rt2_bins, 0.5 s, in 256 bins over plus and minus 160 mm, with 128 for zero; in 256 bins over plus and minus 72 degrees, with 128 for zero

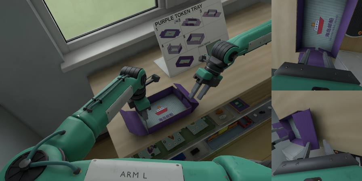R 466 94 58, -4 59 -80, -7 -80 -59, 44. L 511 333 63, 1 -1 -100, -100 3 -1, 46. Base. Camera 110 440 633, 67 -17 -72, -42 -89 -18

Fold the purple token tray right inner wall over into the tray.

0 128 128 128 128 128 128 153 128 126 125 128 128 128 155 128 128 128
